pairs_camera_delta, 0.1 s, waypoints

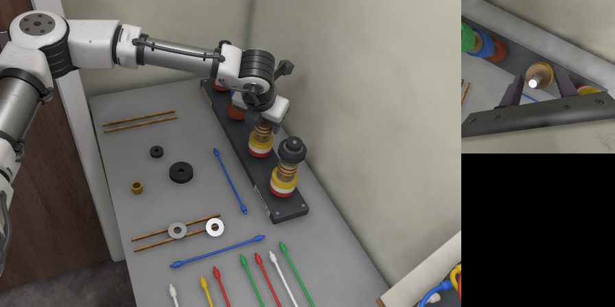R 77 -71 912, 14 34 93, 87 41 -28, 56. Base. Camera 1555, 8 -67 -74

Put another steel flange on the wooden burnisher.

position x=-24 y=+23 z=-32 rotation rx=+0.0 ry=+0.4 rz=+0.3 grip=+3 | base forward=+1 left=+0 turn_left=+0.0
